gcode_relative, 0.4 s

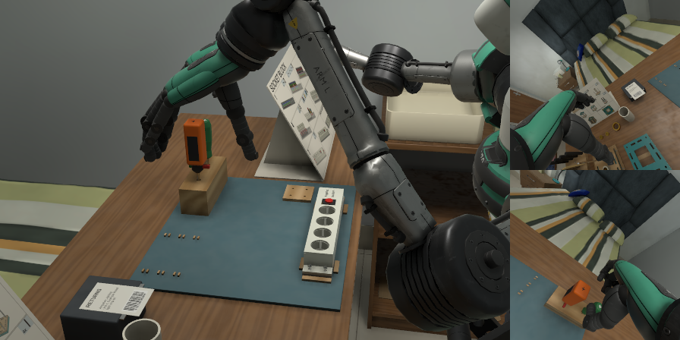R 692 -321 292, 4 4 -100, 100 4 4, 30, tips 16 16 107, 16 78 108, 6 43 75, -10 40 66, -22 39 59. L 497 299 462, 1 0 -100, -100 0 -1, 96, tips 15 12 123, 21 -106 124, 4 -106 125, -13 -107 122, -28 -104 102. Base. Camera 286 948 775, 20 -87 -45, -98 -20 -3

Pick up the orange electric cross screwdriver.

T1 G91 G1 X18.3 Y5.8 Z-26.7 A0.3 B-0.1 C-1.6 S29.6
